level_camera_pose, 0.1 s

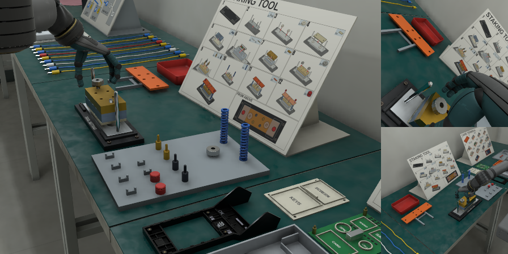R -213 340 982, 0 100 0, 90 0 44, 61, tips 13 3 104, 18 76 105, 3 77 105. Base. Camera 434, 0 42 91, 100 -1 0
R447585495500600500590500544061t500500500i500500500m500500500 B500500500

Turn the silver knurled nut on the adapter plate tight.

R448585496500600500590500544062
